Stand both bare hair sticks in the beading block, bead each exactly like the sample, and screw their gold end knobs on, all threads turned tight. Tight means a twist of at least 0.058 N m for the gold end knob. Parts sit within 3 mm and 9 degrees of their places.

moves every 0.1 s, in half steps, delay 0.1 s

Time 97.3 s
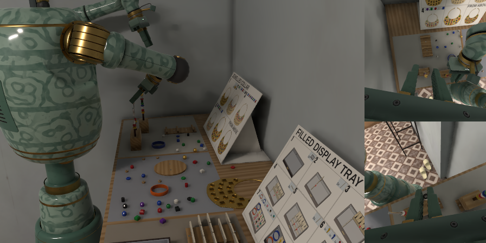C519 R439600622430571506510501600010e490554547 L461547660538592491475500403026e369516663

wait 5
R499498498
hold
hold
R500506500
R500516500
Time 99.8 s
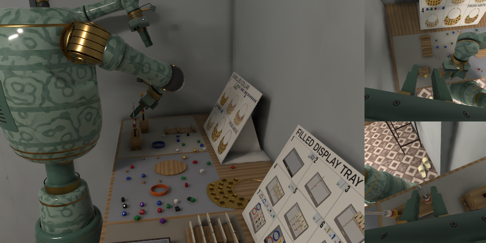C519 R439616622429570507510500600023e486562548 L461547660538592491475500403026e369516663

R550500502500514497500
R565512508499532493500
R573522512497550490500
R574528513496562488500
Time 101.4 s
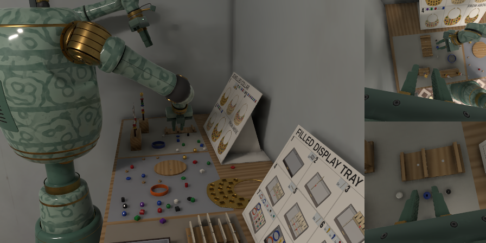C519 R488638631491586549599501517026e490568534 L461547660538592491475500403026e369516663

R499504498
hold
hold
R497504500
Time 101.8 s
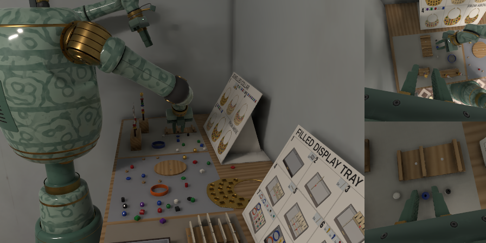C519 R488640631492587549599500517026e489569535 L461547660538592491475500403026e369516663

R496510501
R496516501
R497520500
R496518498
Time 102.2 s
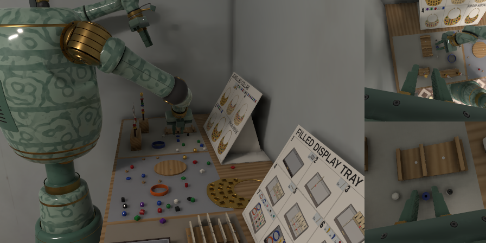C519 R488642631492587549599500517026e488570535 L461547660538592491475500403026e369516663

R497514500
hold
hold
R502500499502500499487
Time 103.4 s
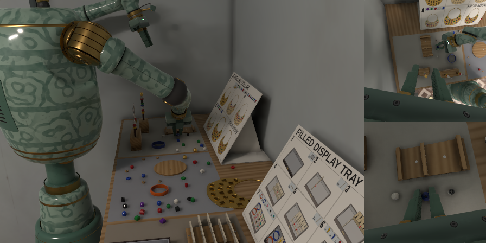C519 R487642631492586550599500517015e488570535 L461547660538592491475500403026e369516663

R463438488500488500500
R445432485500482500500
R432428482498476501500
R427426481498472501500
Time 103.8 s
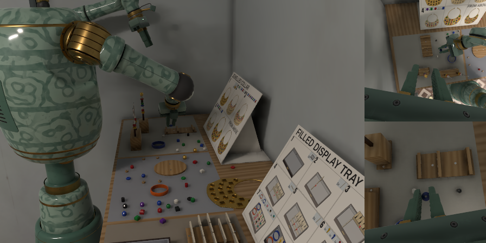C519 R478629629488586549597499526015e493566532 L461547660538592490475500403026e369516663

R424426481498470501500
R421426480498468501500
R420426479498468501500
R420428479500470500500
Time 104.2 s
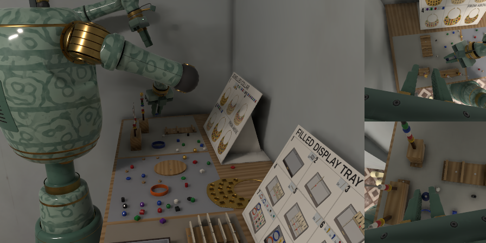C519 R463614625477587545589499546015e497559531 L461547660538592490475500403026e369516663

R426434479501474502500
R431438483500478503500
R443450486498484501500
R456464489498488501500
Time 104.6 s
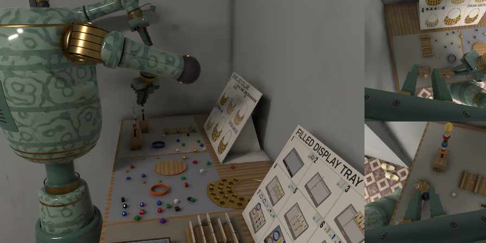C519 R448601621470587540580499561015e499552534 L461547660538592491475500403026e369516663

R473484491
R486498495
R493504498
hold
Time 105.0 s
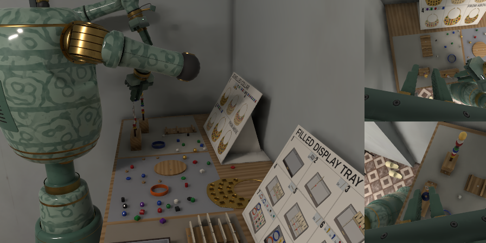C519 R443598619468587539577500564015e499551536 L461547660538592491475500403026e369516663

hold
hold
R495500507
R490502513
R486504518
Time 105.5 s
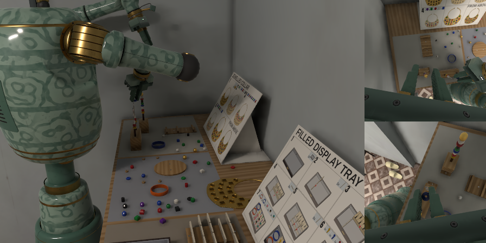C519 R442598620468587539577500564015e498551536 L461547660538592491475500403026e369516663

R488504520
R490506513
R497508505
R498510501
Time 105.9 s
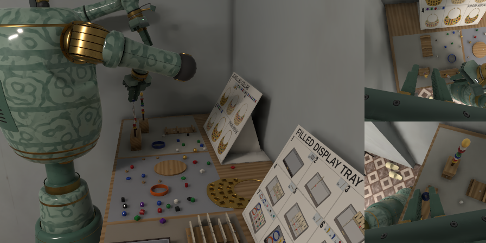C519 R440600624468587538577500564015e496551540 L461547660538592491475500403026e369516663

R499514498
R499526498
R500540500
R499550498
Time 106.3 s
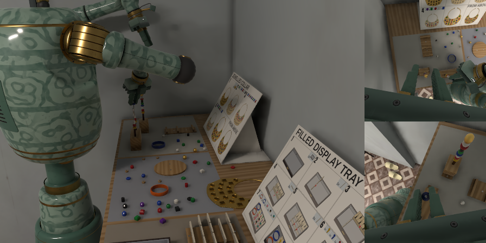C519 R440604624468587539577500564015e495553540 L461547660538592491475500403026e369516663

R500552497
R500540497
R499526498502500499510
hold
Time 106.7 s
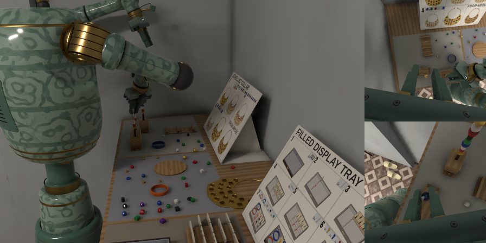C519 R440614624468587539577500564015e493559539 L461547660538592491475500403026e369516663

R500502500
hold
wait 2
R504496492
R512492483
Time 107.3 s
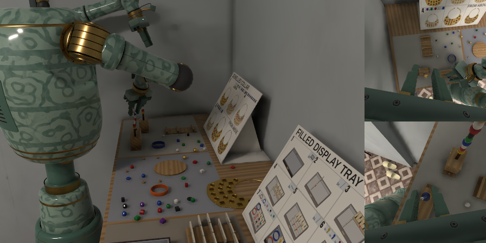C519 R440614624468587539577500564025e493559539 L461547660538592491475500403026e369516663

R525484473500498500500e519496470
R535476460498496501500
R546468449498494501500
R554462442500490500500
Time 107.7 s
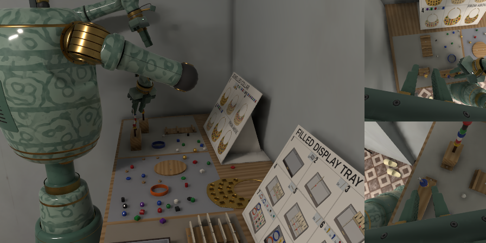C519 R446611617468587538576500565025e497558533 L461547660538592490475500403026e369516663

R549472426500486500500
R538484409500484500500
R524498397498482501500
R513510391497482500500
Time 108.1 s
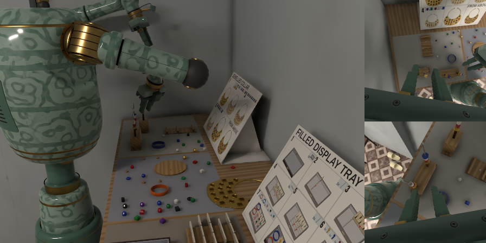C519 R456606601464586536570499572025e504552517 L461547660538592490475500403026e369516663

R505518389497482500500
R498522390500484500500
R493524391500486500500
R493526391498490501500
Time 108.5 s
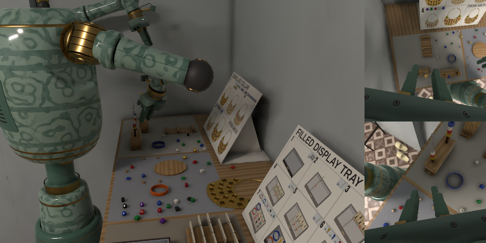C519 R457610578461587531561499579025e506550497 L461547660538592490475500403026e369516663

R495526392
R493528394
R491530395
R488532397
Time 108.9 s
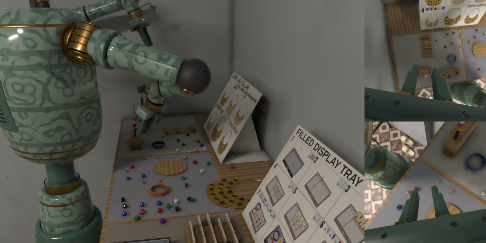C519 R455616553459587530558499581025e501545472 L461547660538592490475500403026e369516663

R480538404
R473544414
R464552437
R458558462
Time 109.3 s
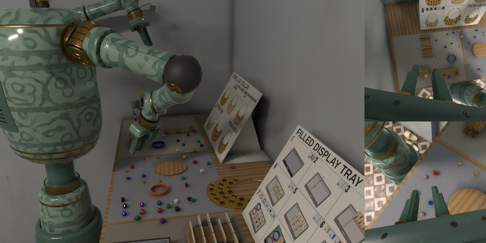C519 R450626536459587529558500581025e496542461 L461547660538592491475500403026e369516663

R461560480
R471558489
R485544494
R495528497
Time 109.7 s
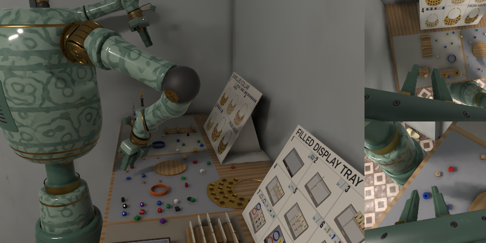C519 R444637533459587529558500581025e495548463 L461547660538592491475500403026e369516663

R499512498
R500504500
hold
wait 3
R500506500
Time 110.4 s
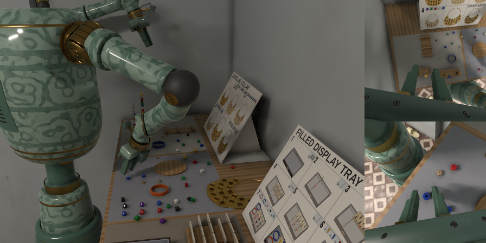C519 R444640533459587529558500581025e495550464 L461547660538592491475500403026e369516663

R499512498
R498520497
R500524497
R500520500
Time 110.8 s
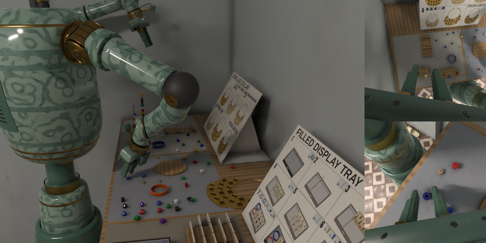C519 R444644532459587529558500581025e495553465 L461547660538592491475500403026e369516663

R500512500
R499506498
hold
hold
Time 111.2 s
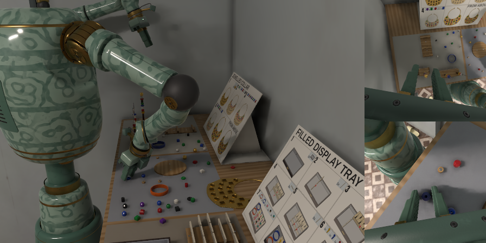C519 R444645532459587529558500581025e494554465 L461547660538592491475500403026e369516663

R500498500500500500488
hold
R500500500
hold
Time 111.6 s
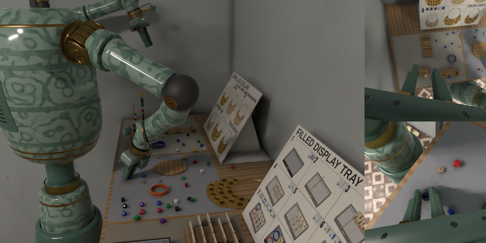C519 R444645532459587529558500581016e494554465 L461547660538592491475500403026e369516663

R500498500
R500490500500500500497
R498478501
R499464511e507482499
R501454527e512484509
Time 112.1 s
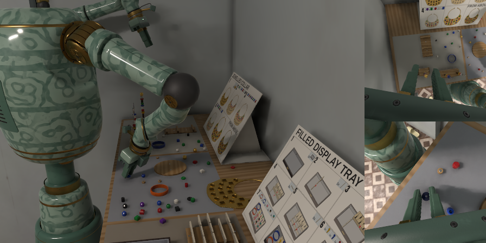C519 R444641533459587529558500581016e495551465 L461547660538592491475500403026e369516663

R502446552
R501440573
R501438586
R503440592
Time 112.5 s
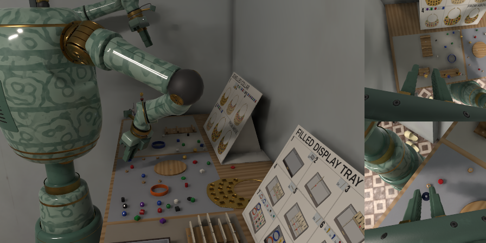C519 R444631544459587529558500581016e498551469 L461547660538592491475500403026e369516663

R503440594
R504442596
R504442596
R503442594
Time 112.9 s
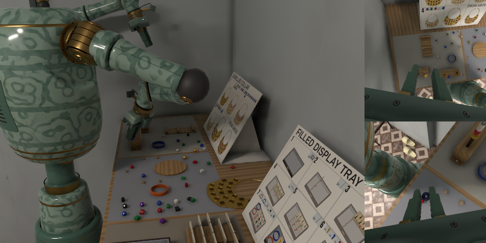C519 R445616567459587529558500581016e503554489 L461547660538592491475501403026e369516663

R503442594e514488593
R504442596
R503444594
R502448587
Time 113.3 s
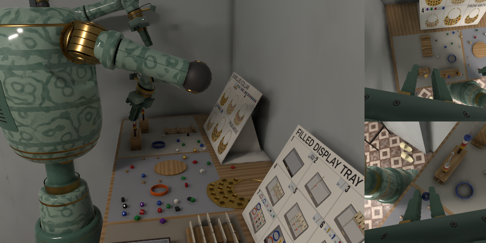C519 R446604587459587528558501582016e506552508 L461547660538592491475501403026e369516663

R502458574
R502470557
R501486534
R501500517
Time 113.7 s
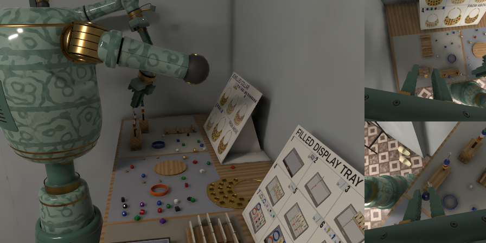C519 R446598599459587528558501582016e505549520 L461547660538592491475500403026e369516663

hold
R500502500502500499500
hold
hold
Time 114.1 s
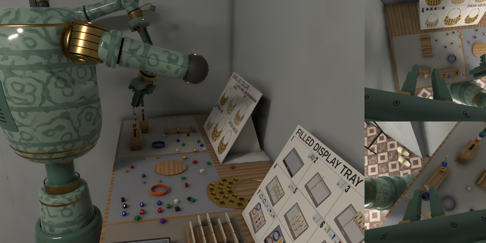C519 R446598600459587529558500582016e505549520 L461547660538592491475500403026e369516663

R492498503
R485500510
R480500516
R480502516
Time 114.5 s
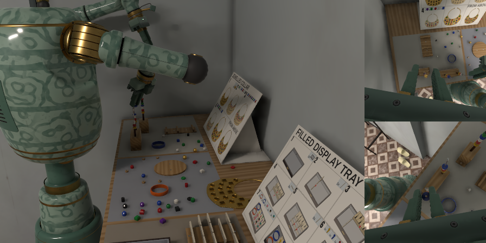C519 R444598601459587529558500582016e504550522 L461547660538592491475500403026e369516663

R483504511
R491506505
R497508500
R500514500
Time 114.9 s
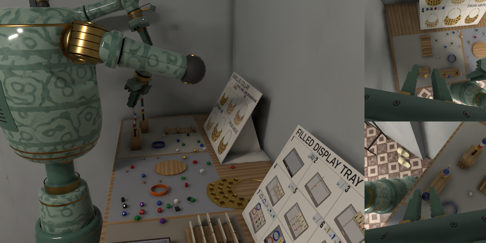C519 R442599604459587529558500582016e503551526 L461547660538592491475500403026e369516663

R500526500
R499540498
R499550498
R500554497
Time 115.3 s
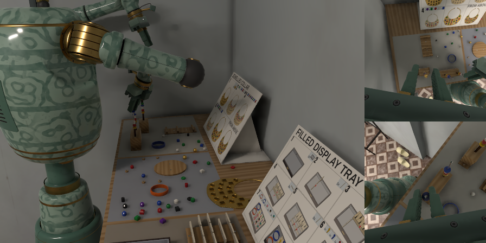C519 R442606604459587529558500582016e502554525 L461547660538592491475500403026e369516663

R500542497
R499526498500500500510
hold
R499502498
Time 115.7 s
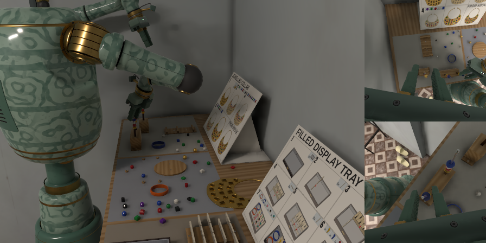C519 R442614604459587529558500582026e500558524 L461547660538592491475500403026e369516663

R499500498
hold
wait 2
R506494495
R515492486500500500497
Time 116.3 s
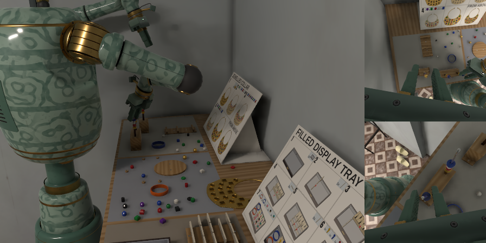C519 R442614603459587529558500582026e500558524 L461547660538592491475500403026e369516663

R523492472
R530496454500498500500
R534502430500492500500
R534510410498488501500
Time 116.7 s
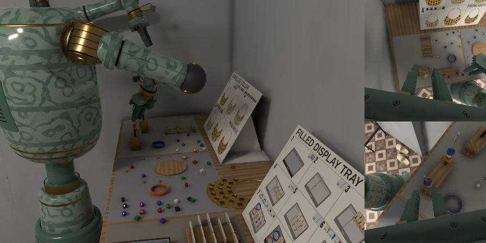C519 R447613596459587529557499582023e503556518 L461547660538592490475500403026e369516663

R531514400498488501500
R530516395500486500500
R529518394500484500500
R529520394498482501500
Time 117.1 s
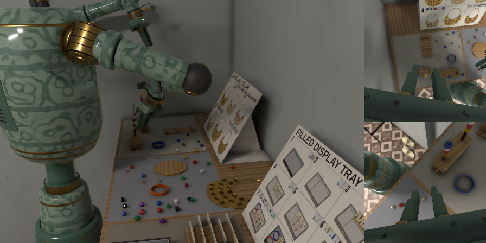C519 R454616575457586525549499587023e505553498 L461547660538592490475500403026e369516663

R529520394498482501500
R529520394497480500500
R530518393499480498500
R530518393500480500500
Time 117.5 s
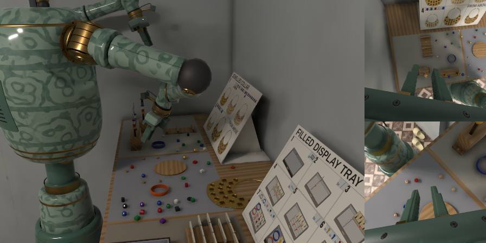C519 R460620553454587519537500593023e503547479 L461547660538592490475500403026e369516663

R529520394498480501500
R530520395497480500500
R530520395497480500500
R530520393500480500500
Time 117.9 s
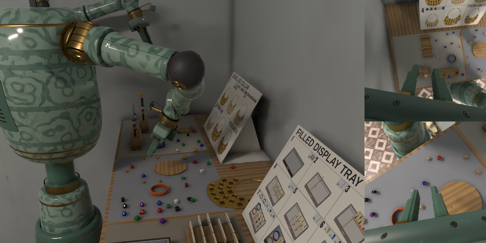C519 R467624531451587512524500597023e498539464 L461547660538592490475500403026e369516663

R530518393500482500500
R530518393498482501500
R530520395497482500500
R530522395499484498500
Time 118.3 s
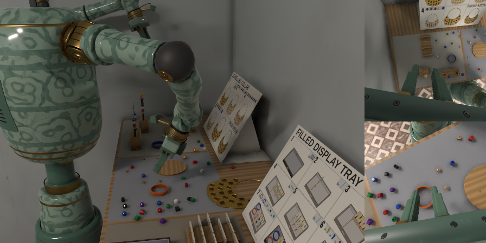C519 R473629509450586506511500599023e492532453 L461547660538592491475500403026e369516663

R528524399500486500500
R527526408500488500500
R520528428497490500500
R515528450497494500500
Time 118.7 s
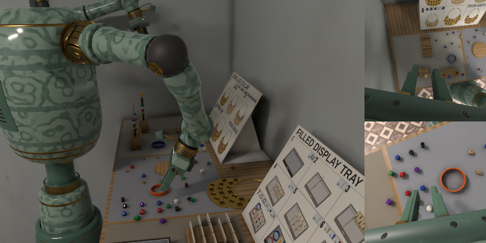C519 R479634488450586501501499600023e488528449 L461547660538592491475500403026e369516663

R509526475499496498500
R503522490
R499514498
R498504501500500500500
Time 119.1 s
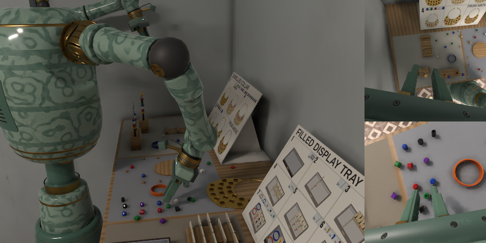C519 R480639484450587499499500600023e489529450 L461547660538592491475500403026e369516663

hold
R500500500
hold
R499506498
R500512497
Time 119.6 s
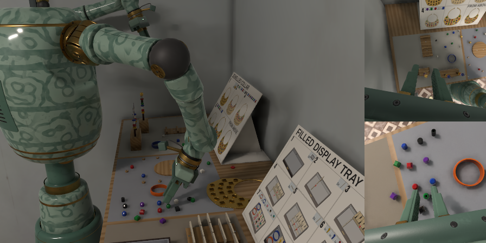C519 R480640484450587500499500600023e489530450 L461547660538592491475500403026e369516663

R500520497
R500524497
R500522500
R500514500
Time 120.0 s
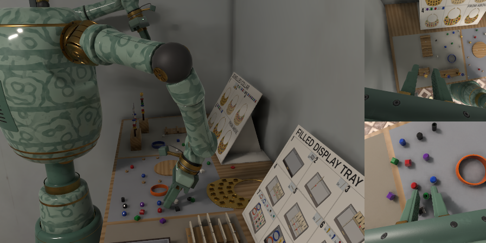C519 R480645483450586500499500600023e491533452 L461547660538592491475500403026e369516663

hold
R499502498
R499500498500500500487
hold
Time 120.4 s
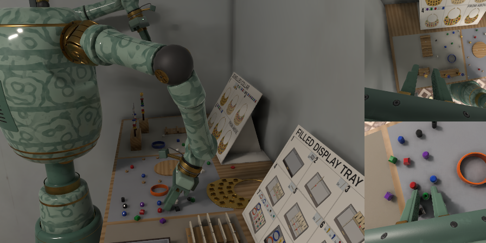C519 R480646483450587500499500600023e491534453 L461547660538592491475500403026e369516663

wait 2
R500498500
R500488500
R500478503
R495468514
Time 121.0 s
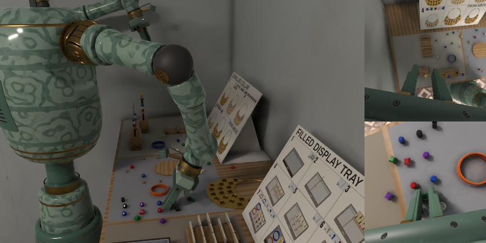C519 R480645483450587499499500600013e491533452 L461547660538592491475500403026e369516663

R491460530
R483456556500502500500
R478456578
R471460593500502500500
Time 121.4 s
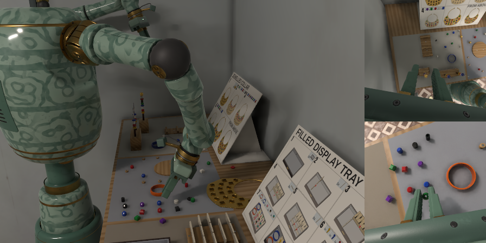C519 R479637490450587500500500600013e489530450 L461547660538592491475500403026e369516663

R470460602
R470462605501504502500
R470462605
R469464603501504502500e532526551
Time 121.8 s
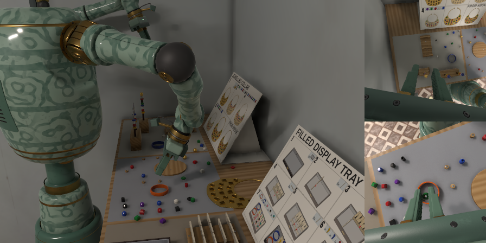C519 R472628513450587500502500600013e494535457 L461547660538592491475500403026e369516663

R469464603
R472462603502504499500
R470462605
R470464605500504500500
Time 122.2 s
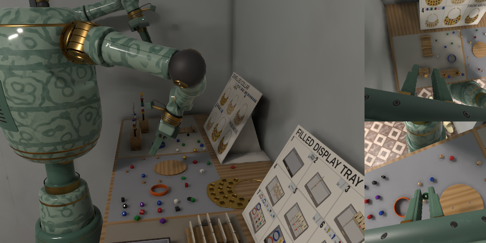C519 R467621532450587501503500600013e500539467 L461547660538592491475500403026e369516663

R470464605
R470464605501504502500
R470462605503504500500
R469462603
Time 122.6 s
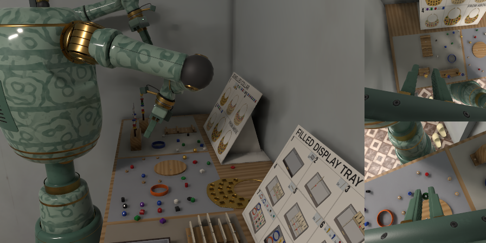C519 R461613554450587502505501600013e505545485 L461547660538592491475501403026e369516663

R470462605503504500500e509504602
R470464605e501500606
R472464603
R470464602500502500500
